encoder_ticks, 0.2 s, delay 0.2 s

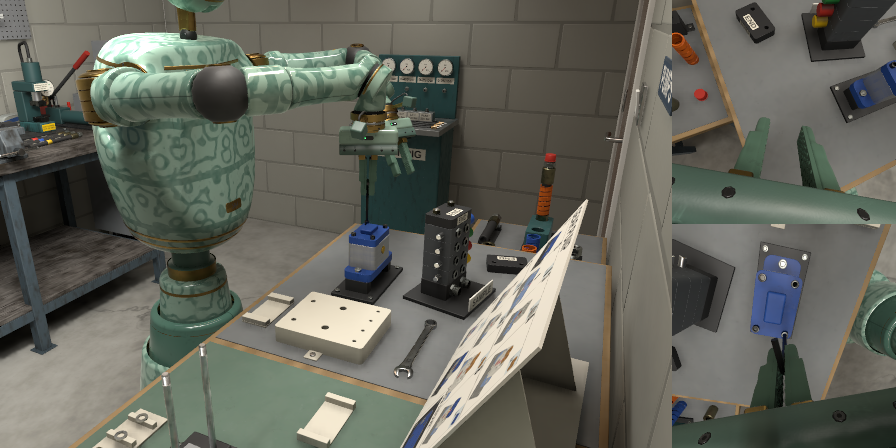R joints 102 15 -93 80 131 -109 -14, 517 -47 191, 0 0 -100, -91 -40 0, 5. L joints 106 55 -106 119 -127 59 24, 516 174 176, 48 -32 -82, -54 -84 0, 30. Torso joints 351. Base. Camera 908 -1000 506, -41 84 -35, 90 43 0
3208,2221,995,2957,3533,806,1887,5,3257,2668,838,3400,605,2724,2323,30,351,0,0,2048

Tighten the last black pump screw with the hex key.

3291,2208,871,2961,3580,919,2443,0,3257,2668,839,3400,605,2724,2322,30,350,0,0,2048
